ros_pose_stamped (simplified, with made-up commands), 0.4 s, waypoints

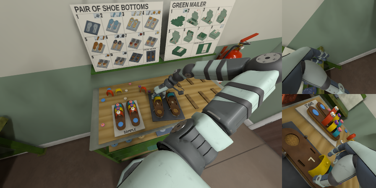R 334 -400 952, 0 1 -100, 59 81 1, 38, tips 13 5 104, 12 73 105, 5 37 59, -8 34 53. L 449 356 1106, 0 0 -100, -100 0 0, 81, tips 13 10 103, 18 -89 104, 3 -89 105, -11 -90 102. Base. Head -41 49. Camera 111 -53 1454, 49 -43 -76, -66 -75 0
right_pose: {position: {x: 0.3341, y: -0.4003, z: 0.9515}, orientation: {x: 0.310, y: 0.951, z: 0.003, w: 0.002}}
right_gripper: {position: 0.0379}
right_thumb: {thumb_x: 0.0127, thumb_y: 0.0049, thumb_z: 0.1045}
right_index: {index_x: 0.0123, index_y: 0.0733, index_z: 0.1051}
right_middle: {middle_x: 0.0055, middle_y: 0.0374, middle_z: 0.0593}
right_ring: {ring_x: -0.0081, ring_y: 0.0341, ring_z: 0.0534}
left_pose: {position: {x: 0.4486, y: 0.3557, z: 1.1062}, orientation: {x: 0.707, y: -0.707, z: -0.001, w: 0.001}}
left_gripper: {position: 0.0806}
left_thumb: {thumb_x: 0.0126, thumb_y: 0.0103, thumb_z: 0.1033}
left_index: {index_x: 0.0178, index_y: -0.0890, index_z: 0.1043}
left_middle: {middle_x: 0.0034, middle_y: -0.0895, middle_z: 0.1053}
left_ring: {ring_x: -0.0106, ring_y: -0.0901, ring_z: 0.1021}
base: {forward: 0.0000, left: 0.0000, turn_left: 0.000}
head: {pan: -0.719, tilt: 0.859}

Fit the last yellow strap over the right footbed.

right_pose: {position: {x: 0.3342, y: -0.3991, z: 0.9591}, orientation: {x: 0.309, y: 0.951, z: 0.004, w: 0.002}}
right_gripper: {position: 0.0372}
right_thumb: {thumb_x: 0.0126, thumb_y: 0.0056, thumb_z: 0.1045}
right_index: {index_x: 0.0124, index_y: 0.0731, index_z: 0.1050}
right_middle: {middle_x: 0.0055, middle_y: 0.0366, middle_z: 0.0625}
right_ring: {ring_x: -0.0082, ring_y: 0.0337, ring_z: 0.0548}
left_pose: {position: {x: 0.4486, y: 0.3560, z: 1.1060}, orientation: {x: 0.707, y: -0.707, z: -0.001, w: 0.001}}
